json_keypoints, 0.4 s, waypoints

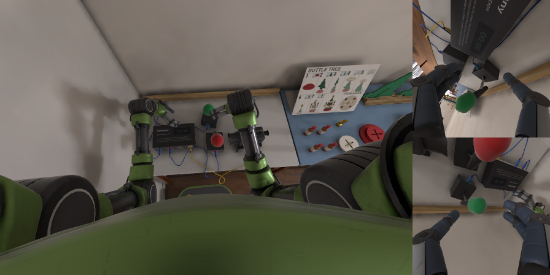R 472 -109 311, 28 41 -87, -40 87 29, 79, tips 0 -49 145, 12 48 146, -12 48 146. L 533 127 187, -4 -54 -84, 93 29 -23, 80, tips 0 49 146, 12 -48 146, -12 -48 147. Base. Camera 89 -5 984, 37 -3 -93, -9 -100 0
{"right": {"points": [439.1, -159.1, 415.4, 492.3, -152.6, 297.1, 452.1, -66.3, 325.5], "thumb": [0.0, -48.7, 145.2], "index": [11.5, 47.6, 146.4], "middle": [-11.5, 47.8, 146.4]}, "left": {"points": [538.6, 191.9, 288.5, 579.9, 141.9, 175.8, 487.0, 113.1, 198.9], "thumb": [0.0, 49.1, 145.5], "index": [11.5, -47.8, 146.4], "middle": [-11.5, -48.0, 146.7]}, "base": [0.0, 0.0, 0.000]}

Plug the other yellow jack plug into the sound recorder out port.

{"done": true}
